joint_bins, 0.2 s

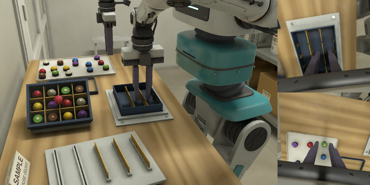R joints 107 82 -105 131 93 -90 57, 323 -334 87, 0 0 -100, 14 99 0, 37. L joints 108 10 -113 117 -82 65 3, 312 7 33, 0 0 -100, -99 15 0, 28. Torso joints 365. Base. Camera 647 807 475, -33 -83 -45, -93 37 0

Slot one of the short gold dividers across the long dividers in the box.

128 128 128 128 128 128 128 74 132 131 133 128 134 133 125 56 128 128 128 128
